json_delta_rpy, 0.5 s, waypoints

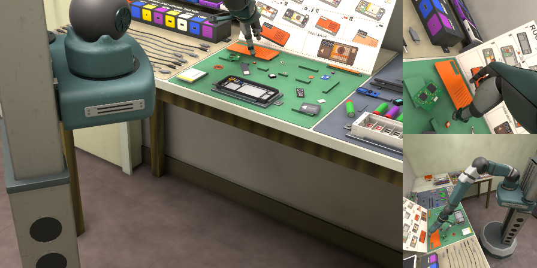R 581 476 40, 27 -2 -96, 53 83 14, 51, tips 15 2 125, 15 92 125, 7 43 74. Base. Camera -100 -1131 767, 26 82 -51, 95 -30 0

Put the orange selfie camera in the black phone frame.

{"arm": {"position": {"x": -0.2, "y": 0.6, "z": -18.5}, "rotation": {"roll": -0.4, "pitch": -0.7, "yaw": 0.8}, "thumb": {"thumb_x": 0.5, "thumb_y": 0.3, "thumb_z": -0.6}, "index": {"index_x": 0.1, "index_y": -0.1, "index_z": 0.0}, "middle": {"middle_x": 0.0, "middle_y": 0.0, "middle_z": 0.1}}}
